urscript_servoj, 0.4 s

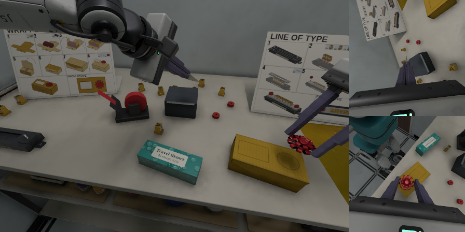R joints 133 70 -121 101 -45 91 -78, 376 -282 136, -16 48 -86, 95 31 0, 52. L joints 125 29 -111 104 -94 38 -38, 568 -24 203, 59 -51 -63, -55 32 -77, 0. Torso joints 269. Base. Camera 154 1 397, 76 1 -65, 1 -100 0
servoj([2.3174, 1.2261, -2.1136, 1.7622, -0.7889, 1.5952, -1.3650]) # right
rq_move(151) # right
servoj([2.1888, 0.5026, -1.9338, 1.8125, -1.6488, 0.6714, -0.6699]) # left
rq_move(254) # left
set_torso([0.269])
set_base([0.000, 0.000, 0.0000])

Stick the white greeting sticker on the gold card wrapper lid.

rq_move(156) # right
servoj([2.0503, 0.5165, -1.7620, 1.7169, -1.3652, 0.6077, -1.1809]) # left
rq_move(246) # left
set_base([0.000, 0.000, 0.0002])
